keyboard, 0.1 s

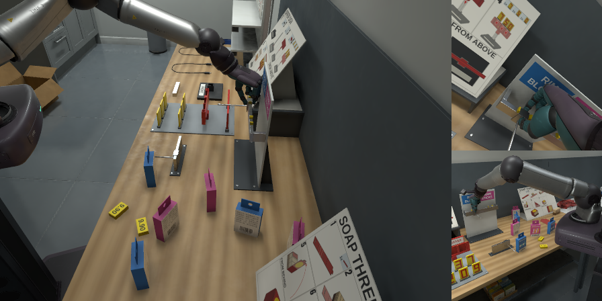R 99 479 845, 13 99 1, 99 -13 -3, 5, tips 15 32 124, 16 58 125, 6 45 63, -10 43 56, -22 42 51. Camera 702, 2 63 77, 100 -4 0

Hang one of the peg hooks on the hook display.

> x5 thumb -1 -5 1 index -1 5 1
